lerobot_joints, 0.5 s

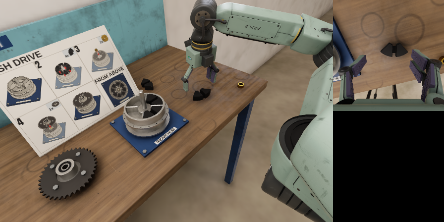R joints 71 104 -70 113 -73 99 49, 655 -87 78, 10 -2 -100, -5 -100 1, 98. Torso joints 595. Base. Camera 184 275 492, 67 -31 -67, -50 -86 -10
{"j1.pos": 71.0, "j2.pos": 104.2, "j3.pos": -69.6, "j4.pos": 113.2, "j5.pos": -73.3, "j6.pos": 99.1, "j7.pos": 48.9, "grip.pos": 81, "t1.pos": 594.5, "forward.pos": 0.0, "left.pos": 0.0, "turn_left.pos": 0.0}

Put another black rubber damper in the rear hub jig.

{"j1.pos": 70.7, "j2.pos": 105.9, "j3.pos": -75.3, "j4.pos": 108.9, "j5.pos": -69.9, "j6.pos": 98.4, "j7.pos": 45.8, "grip.pos": 81, "t1.pos": 593.0, "forward.pos": 0.0, "left.pos": 0.0, "turn_left.pos": 0.0}
